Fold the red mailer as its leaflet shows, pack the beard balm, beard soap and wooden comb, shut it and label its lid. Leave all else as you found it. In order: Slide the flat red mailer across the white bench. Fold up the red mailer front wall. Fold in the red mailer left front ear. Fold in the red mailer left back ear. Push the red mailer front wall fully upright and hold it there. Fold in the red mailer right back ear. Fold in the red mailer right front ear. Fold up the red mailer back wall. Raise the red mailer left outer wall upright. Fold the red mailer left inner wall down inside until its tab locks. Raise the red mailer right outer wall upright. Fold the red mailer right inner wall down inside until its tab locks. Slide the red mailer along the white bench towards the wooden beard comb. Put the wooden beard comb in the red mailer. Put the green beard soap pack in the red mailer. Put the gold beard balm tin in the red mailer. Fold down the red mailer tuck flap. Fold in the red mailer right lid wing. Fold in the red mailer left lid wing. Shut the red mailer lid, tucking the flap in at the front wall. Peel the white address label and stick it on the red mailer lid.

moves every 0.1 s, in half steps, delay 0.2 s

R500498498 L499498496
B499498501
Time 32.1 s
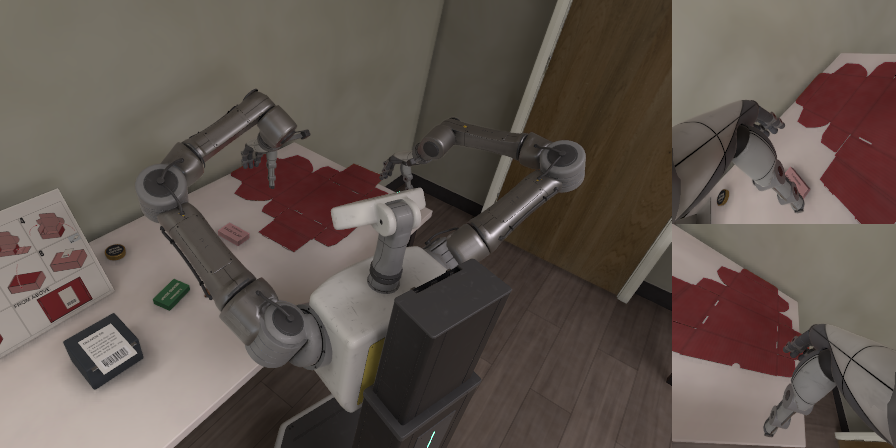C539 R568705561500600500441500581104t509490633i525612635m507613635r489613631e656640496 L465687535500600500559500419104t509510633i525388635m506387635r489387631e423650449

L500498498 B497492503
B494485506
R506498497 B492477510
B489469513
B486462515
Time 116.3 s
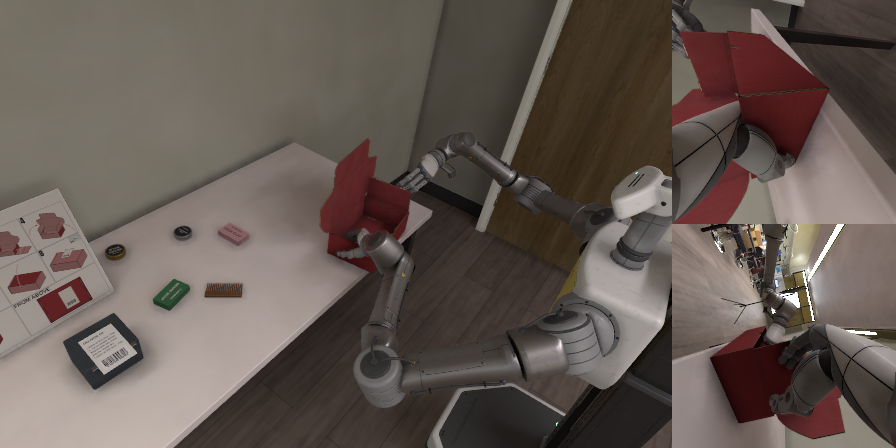C539 R576712564426564482486459410051t513517634i525584635m507585635r488585631e693716577 L526736510427564524461490409004t517459632i524439635m506439635r488440630e546717391

Lt504465481
Rm499500500 Lt504465480
Lt504465480
R487500492494496499500 Lt504465481
R464498479485486494500 Lt504465481
R453506471478482491500e425496488 Lt504465480
R454522467478486489500 Lt504465480
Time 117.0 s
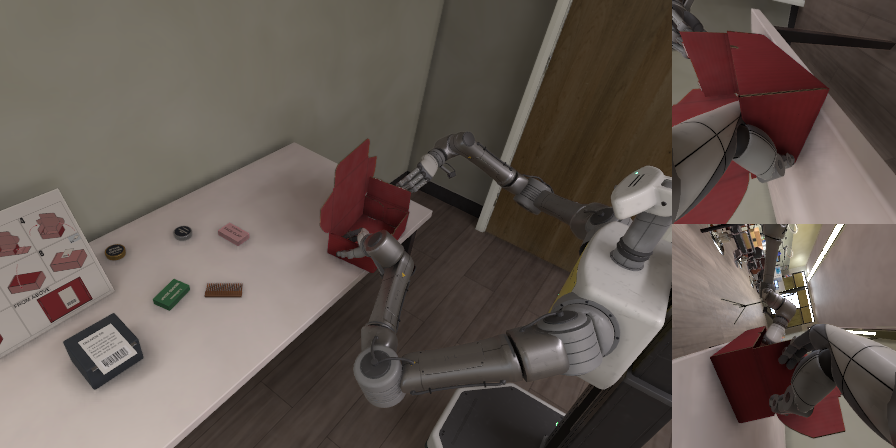C539 R575712564426564480487457411051t513517634i525584635m506585635r488585631e691716577 L526736510427563524461490409004t517459632i524439635m506439635r488440630e546717391

R465536469484494488500 Lt504464481
R472542476496502487500i500503501 Lt504464481
R479536483510508484500i500503501 Lt504464481
R486524490520514485500i500502500 Lt504464480
R489516494528518485500i501501500 Lt504464480
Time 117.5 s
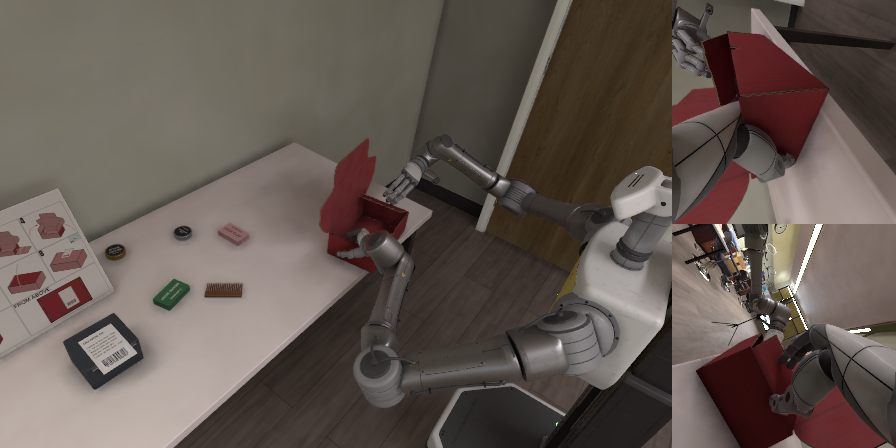C539 R565718556435567463490445417051t513517634i525584635m506585635r488585631e677717573 L526736510427564524461490409004t517459632i524440635m506439635r488440630e546717392

R489514496530520487500 Lt504464480
R489514496527518490500t500503500i500496500m501497500r501497500 Lt504464480
R491514497521514491500i500495500m501496500 Lt504464480
R492512499519512491500t500503500i499498500m500499500r500496500e499476508 Lt504464480
R492510499517510491500t500506500i500497500 Lt504464480
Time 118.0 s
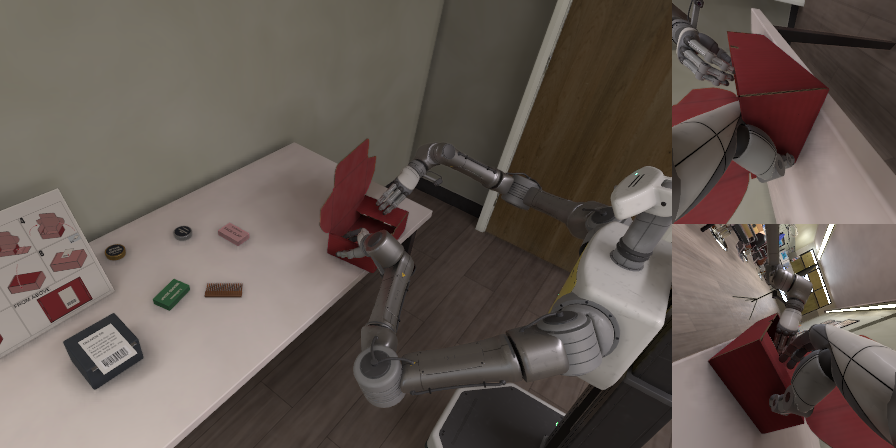C539 R562724555441580489471467410052t513518634i525587636m506584635r488584631e679712576 L526736510427564524461490409004t517459632i524440635m506439635r488440630e546717392

R490516500516510489500t500505500m500501500 Lt504464480
R486522502520514487500t500504500 Lt504464480
R482526503523516482500t500505499i500495499m500497499r500498500 Lt504464480
R481524505523516480500t500505499i500494499r500497500 Lt504464480
R483522509521514478500t500504500m500497500r500497500 Lt504464480
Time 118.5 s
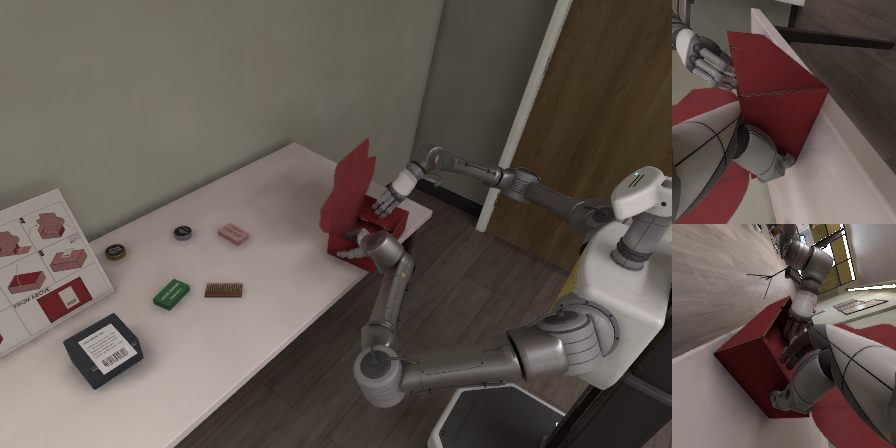C539 R561727556448585507460483410045t514523634i525585636m506583635r488581631e677706578 L526736510427564524461490409004t517459632i524440635m506439635r488440630e546717392

R485522510519514479500t500505499m500498500r500498500 Lt504464480
R489520510514510484500t500505499i499496500m500497500r500498500 Lt504464480
R495520507507504491500t500503499r500498500 Lt504464480
R499520506501502494500t499502500m500498500r500498500 Lt504464480
R501520506499502494500t499502500i500497500m500498500r500498500 Lt504464480
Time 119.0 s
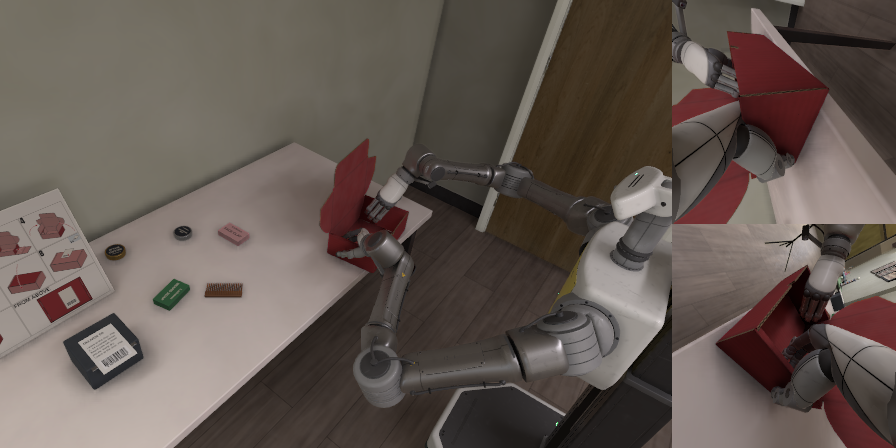C539 R557733559469590530447510416034t515529633i525580635m506579635r488577631e668701576 L526736510427564524461490408004t517459632i524440635m506439635r488440630e546717392

R501516506t499502500r500498500 Lt504464480
Rt499502500i500497500m500498500r500498500 Lt504464480
R501506506t499501500r500498500 Lt504464480
Rt499501500m500498500 Lt504464480
Rt499501500i500497500 Lt504464480
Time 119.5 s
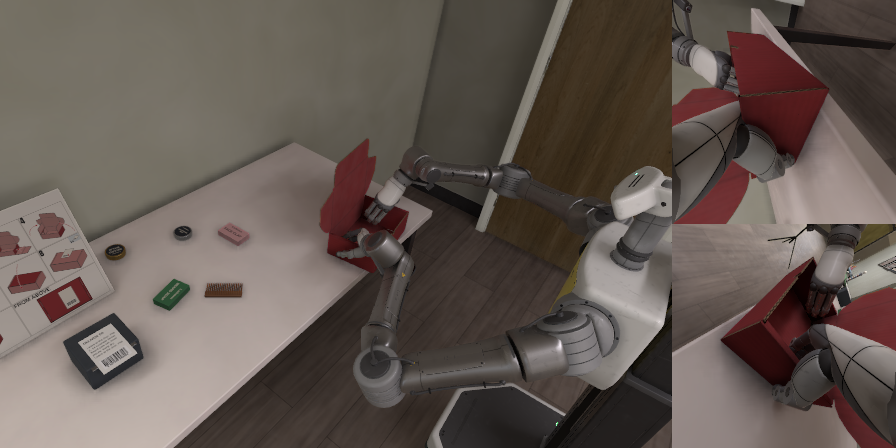C539 R557737560472591530447512416029t516532633i524578635m506576635r488573631e667701575 L526736510427564524461490409004t517459632i524440635m506439635r488440630e546717392

R498502500500500500500t499501500 L498502500500500500500t504464480
Rt499501500 Lt504465480
Rt500503499i500497500m500498500r500498500 L498502502t504465481i497523488r500503499
Rt500505499m500498500 Lt504464480
Rt500507499i501496500 Lt504464480
R504502501t500508498i500495499m500497499 L500506498503498508500t504464481
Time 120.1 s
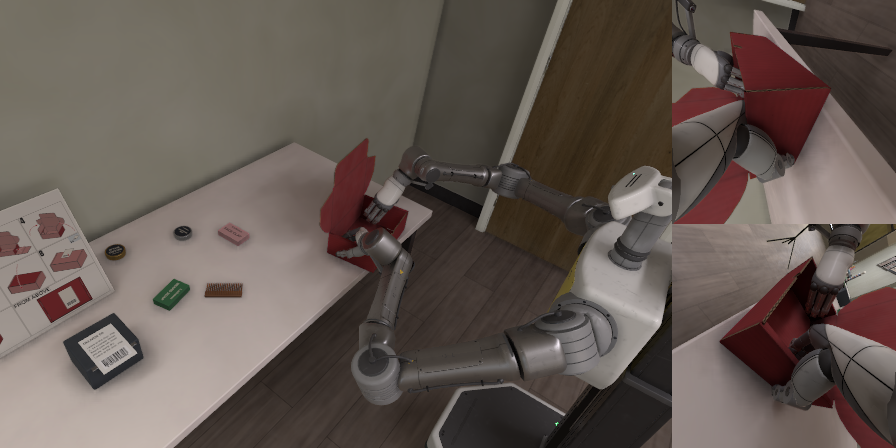C539 R557737560472591530447511416028t515531633i524576635m506575635r488572631e667701575 L526736511429566524460490409003t517459632i524440635m506439635r488440630e546716392

R505504505t500509498i500494499r500499500 L500522498507498515500t504465481
R505506507502498502500t500510497m500496499r500498500 L497534496507498519500t504465481
R504506510t500511497i500492498m500495499r500498499 L497536496505498517500t504464481
R502508510500500500500t500511497i500491498r500497499 L495536497t504465481
R501506508500500500500t500511497i500490498m500493499 Lt504465481
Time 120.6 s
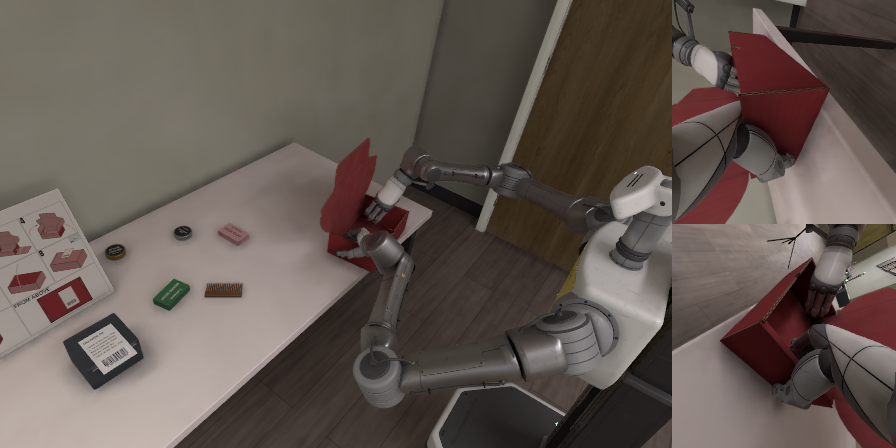C539 R557736560471591530447511416026t516533633i524576635m506575635r488571632e668701576 L526736511427563525461491408003t517459632i524440635m506439635r488440630e547718392

Rt500512496i499489498m500493498 Lt504465481
Rt500513496 Lt504465481
Rt500513496i499488498m500492498 Lt504465481
Rt500514495i499487497 Lt504465481
Rt500515495r500496499 Lt504465481
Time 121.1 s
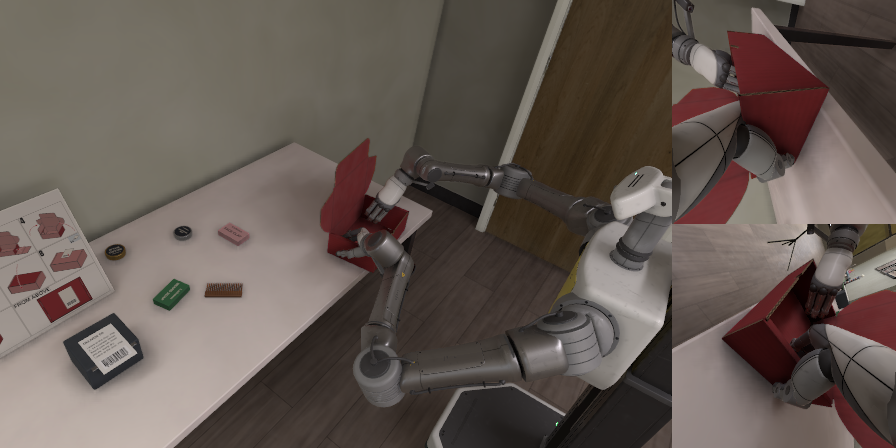C539 R558736560470591530448510415024t516535633i524576635m507575635r488571631e668702576 L526736511427563524461490408004t517459632i524439635m506439635r488439630e546717392

R501506506t501516495i499487497m500492498 Lt504465481
Rt500517495i499487497 Lt504465481
Rt501518494i499486497m499492498r500496499 Lt504465481
Rt501519493i499486496m499491497 Lt504465481
Rt501520492i499486496r500496499 Lt504465481
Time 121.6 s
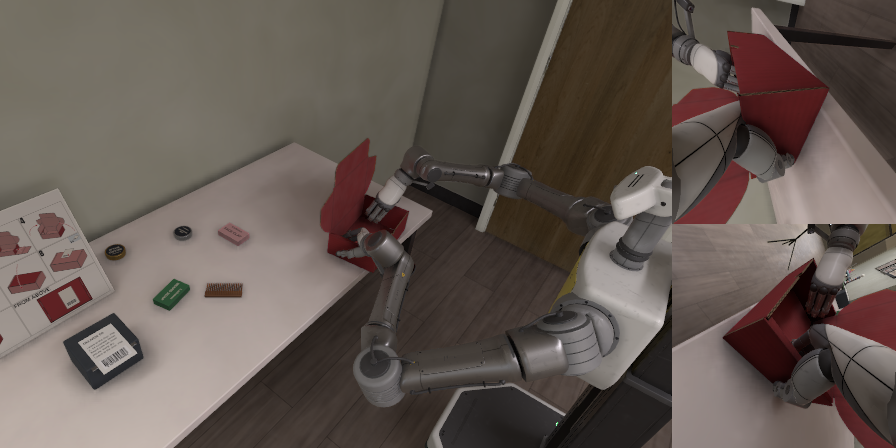C539 R558737561470591530448511415019t516537632i524573635m507572635r488570631e668702576 L526736511427563524461490408004t517459632i524439635m506439635r488440630e546717392

Rt501521492i499487496m500492497 Lt504465481
Rt500521492m500493498r500497499 Lt504465481
Rt500521492i499488497r500497499 Lt504465481
Rt500521491i499489496m500493498 Lt504465481
Rt500522490i499489496m500493498r500497500 Lt504465481
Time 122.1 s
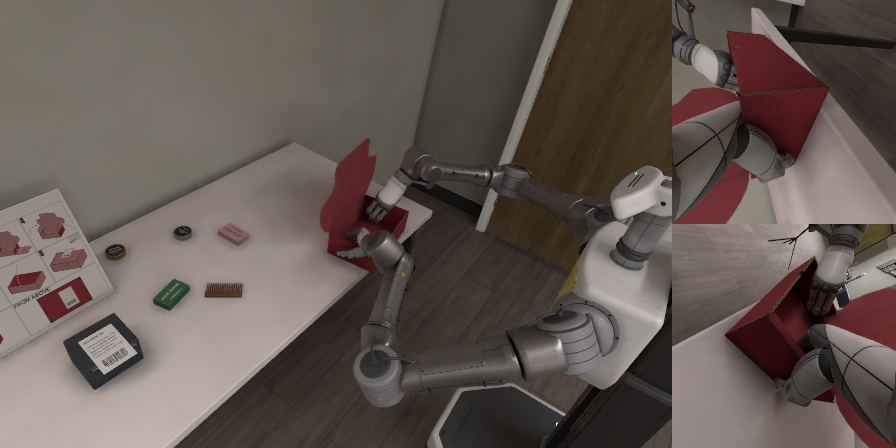C539 R558737562471591530448511416009t517541631i524566634m506567634r488566630e668702576 L526736511427563524461490408004t517459632i524440635m506439635r488440630e546717392

Rt500524489i499489496r500499500 Lt504465481
R497502496499498504500t500524489i499489496m500494498r500499500 Lt504465481
R498504498498496512500t499519493i500492498m500495499 Lt504465481
R498506500499494520500t498512496i500496499m500497499 Lt504465481
R498508502502494524500t497508497i500498499m500498499r500499500 Lt504465481
